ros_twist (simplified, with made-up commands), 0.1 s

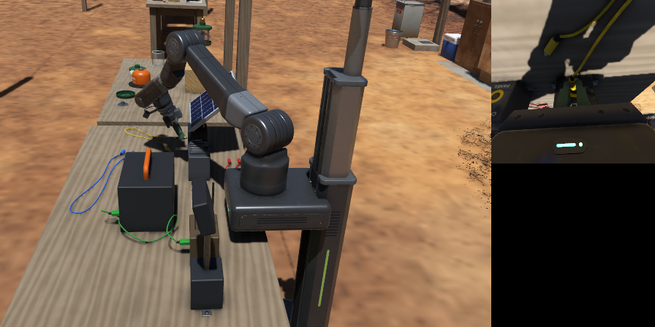R 314 -576 56, -45 1 -89, -1 -100 0, 11. Base. Camera 308 1271 864, -13 -88 -45, -99 12 6

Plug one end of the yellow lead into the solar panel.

twist: {linear: {x: -0.019, y: -0.003, z: -0.003}, angular: {x: 0.00, y: 0.00, z: 0.00}}
gripper: {position: 0.000}
cmd_vel: {linear: {x: 0.000, y: 0.000}, angular: {z: 0.00}}
